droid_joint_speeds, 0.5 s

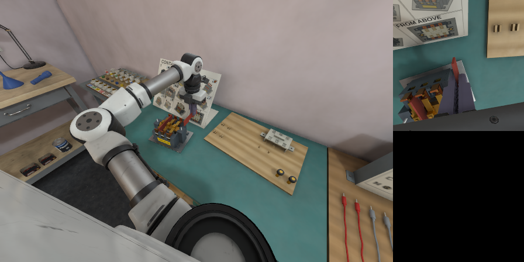R joints -73 101 81 96 78 97 -12, 715 214 145, 0 0 -100, -20 -98 0, 3. Torso joints 611. Base. Head 20 47. Camera 245 27 553, 64 23 -73, 34 -94 0

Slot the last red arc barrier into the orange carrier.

[-0.34, -0.03, -0.02, 0.04, 0.02, 0.00, 0.12, 1.00, 0.000, 0.000, 0.000, 0.000, 0.00, 0.00]
